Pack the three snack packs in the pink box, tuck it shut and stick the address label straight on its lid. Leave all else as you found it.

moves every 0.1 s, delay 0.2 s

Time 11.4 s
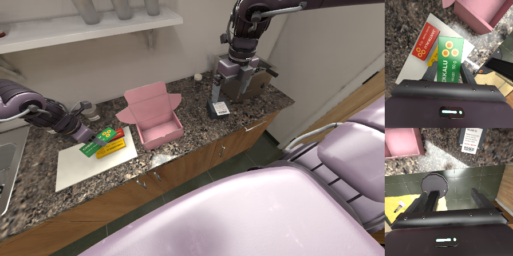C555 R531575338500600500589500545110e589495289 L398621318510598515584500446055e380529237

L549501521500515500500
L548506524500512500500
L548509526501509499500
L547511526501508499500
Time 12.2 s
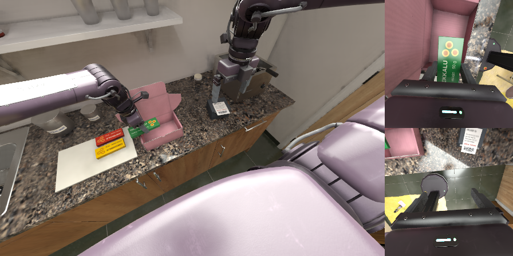C555 R531575338500600500589500545110e589495289 L444625340517598510552499415055e403530265

L518504509501503500500
L507501503
hold
hold
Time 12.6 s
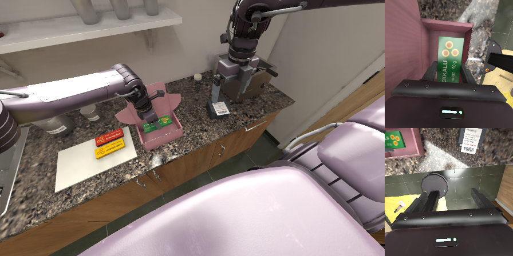C555 R531575338500600500589500545110e588495289 L455628347518598509546500411055e415534273

hold
L500499499
hold
L499502498
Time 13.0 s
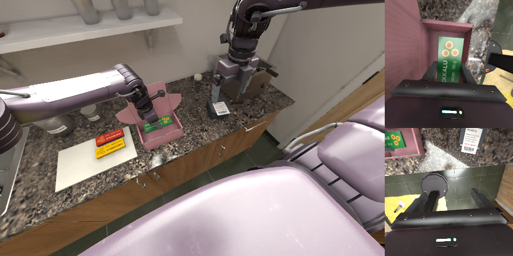C555 R531575338500600500589500545110e589495289 L455628347518598509546500411055e416534274

L499506498
L498515499
L498525500
L498533500
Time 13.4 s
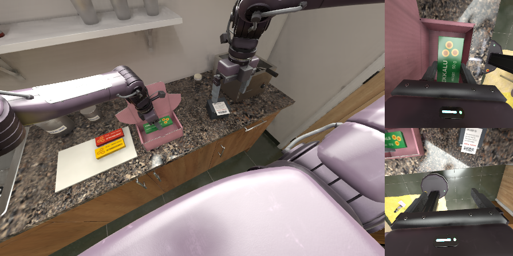C555 R531575338500600500589500545110e589495289 L455630348518598509546500411055e416535274

L497536501501501499500
L497534501
L499528499501500500500
L499520498
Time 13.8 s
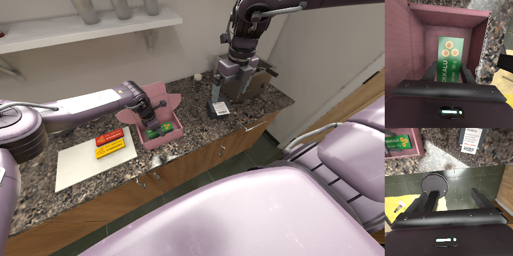C555 R531575338500600500589500545110e589495289 L454646349519598509545500411055e418544276

L499512498
L500505498500500500511
L500501499
hold
